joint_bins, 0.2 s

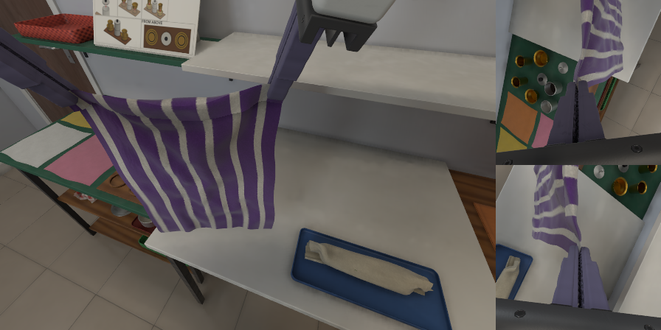R joints 140 37 -96 112 -68 86 -5, 415 -102 1248, 44 9 -89, 89 -17 42, 3. L joints 111 51 -66 109 103 -99 -31, 449 180 1246, 40 -24 -89, -91 2 -41, 2. Torso joints 402. Base. Head -10 45. Camera 150 -14 1374, 70 -12 -71, -17 -99 0

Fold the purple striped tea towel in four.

133 127 129 133 135 132 150 0 124 123 128 117 132 126 108 0 128 128 128 128 128 128
